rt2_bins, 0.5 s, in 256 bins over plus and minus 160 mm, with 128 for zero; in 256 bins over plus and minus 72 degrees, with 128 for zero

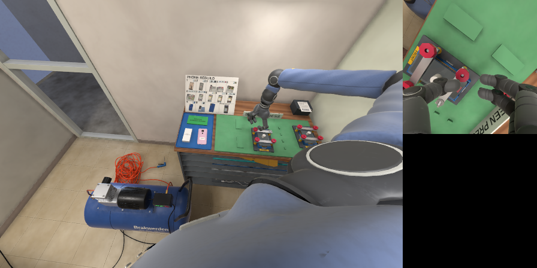R 548 -700 92, 0 0 -100, 100 0 0, 34, tips 0 -29 158, 15 28 159, -15 27 160. Base. Head -28 52. Camera 120 -46 878, 54 -28 -79, -47 -88 0

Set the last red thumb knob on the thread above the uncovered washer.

0 196 90 123 128 128 200 198 128 128 128 128 128 128 128 128 128 128 128 128 128 128
